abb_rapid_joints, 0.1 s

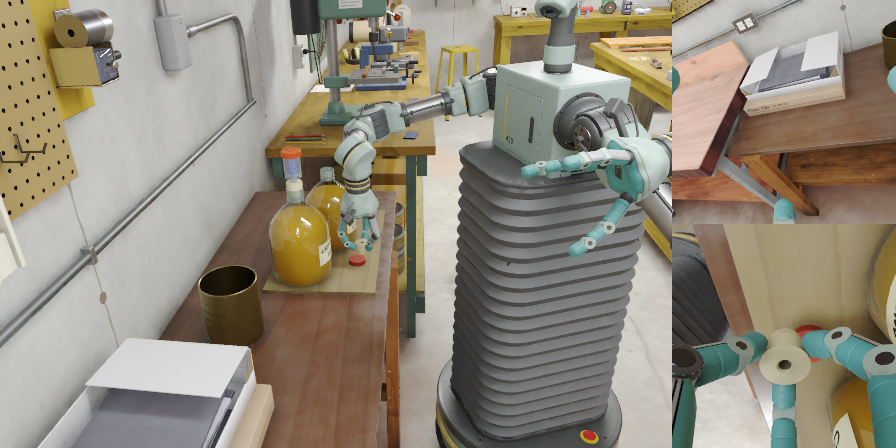R joints 78 13 -83 87 -141 119 -87, 500 -18 91, -4 -4 -100, 49 -87 1, 29, tips 0 -21 146, 20 11 146, -20 11 146. L joints -9 57 77 131 -126 102 -110, 344 516 416, 97 -6 -25, -5 -100 7, 142, tips 0 82 147, 71 -41 147, -71 -41 147. Torso joints 342. Base. Camera 788 1138 740, -17 -88 -45, -97 22 -6
T_ROB_R: MoveAbsJ [78.3,12.8,-82.8,87.0,-140.5,118.9,-86.5], vmax, fine, tool0;
T_ROB_R: g_MoveTo 28.6;
T_ROB_R: Set_thumb [0.0,-21.3,146.3];
T_ROB_R: Set_index [20.0,11.2,146.2];
T_ROB_R: Set_middle [-19.7,11.4,146.1];
T_ROB_L: MoveAbsJ [-9.2,57.0,77.5,130.9,-126.0,102.4,-110.5], vmax, fine, tool0;
T_ROB_L: g_MoveTo 142.1;
T_ROB_L: Set_thumb [0.0,82.0,146.6];
T_ROB_L: Set_index [71.1,-41.0,146.5];
T_ROB_L: Set_middle [-71.1,-41.0,146.5];
Set_torso [341.6];
Set_base [0.0,0.0,0.0];

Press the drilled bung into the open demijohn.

T_ROB_R: MoveAbsJ [85.0,17.3,-82.0,91.4,-135.9,123.3,-88.6], vmax, fine, tool0;
T_ROB_R: g_MoveTo 14.1;
T_ROB_R: Set_thumb [0.0,-11.6,142.2];
T_ROB_R: Set_index [7.3,3.8,140.2];
T_ROB_R: Set_middle [-7.3,3.6,140.2];
